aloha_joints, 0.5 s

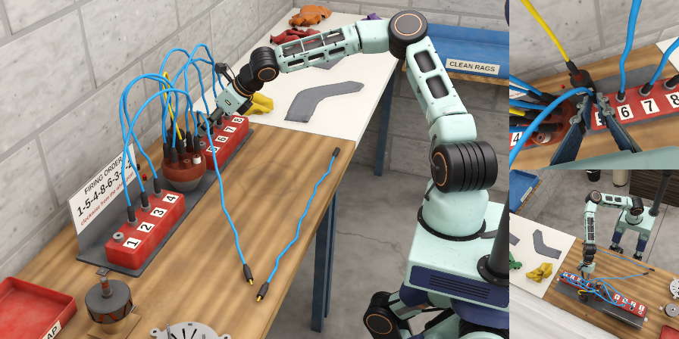R joints -119 -59 -105 94 -82 40 39, 717 -129 126, 65 3 -76, 0 -100 -4, 14. Torso joints 311. Base. Camera 52 1094 924, 32 -76 -56, -93 -38 -2
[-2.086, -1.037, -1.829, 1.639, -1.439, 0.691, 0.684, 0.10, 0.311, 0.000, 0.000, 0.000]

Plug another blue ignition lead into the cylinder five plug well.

[-2.089, -1.039, -1.849, 1.653, -1.467, 0.676, 0.708, 0.00, 0.311, 0.000, 0.000, 0.000]
